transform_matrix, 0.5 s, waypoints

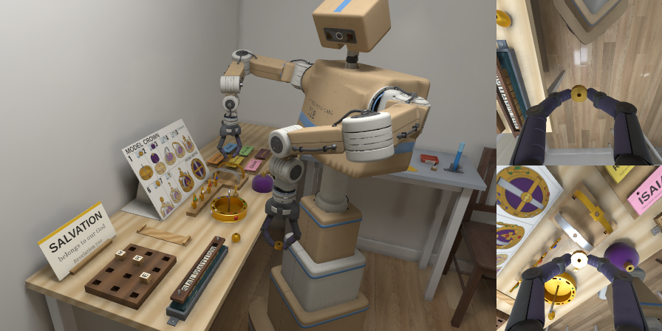R 313 -345 153, 0 -1 -100, -100 -6 0, 19, tips 0 -18 145, 0 18 145. L 356 263 141, 0 0 -100, -79 62 0, 19, tips 0 18 145, 0 -17 146. Base. Camera 716 931 725, -33 -85 -42, -94 34 4
right matrix: 0.056 -0.998 0.002 0.313 -0.998 -0.056 -0.007 -0.345 0.007 -0.002 -1.000 0.153; gripper: 0.019; thumb: 0.000 -0.018 0.145; index: 0.000 0.018 0.145
left matrix: -0.619 -0.785 -0.003 0.356 -0.785 0.619 0.002 0.263 0.000 0.004 -1.000 0.141; gripper: 0.019; thumb: 0.000 0.018 0.145; index: 0.000 -0.017 0.146
base: 0.000 0.000 0.000

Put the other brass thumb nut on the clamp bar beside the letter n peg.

right matrix: 0.840 -0.542 0.003 0.334 -0.542 -0.840 -0.002 -0.195 0.003 0.000 -1.000 0.153; gripper: 0.004; thumb: 0.000 0.001 0.137; index: 0.000 -0.011 0.131
left matrix: -0.619 -0.785 -0.002 0.356 -0.785 0.619 0.001 0.264 0.001 0.002 -1.000 0.141; gripper: 0.004; thumb: 0.000 -0.001 0.137; index: 0.000 0.011 0.132
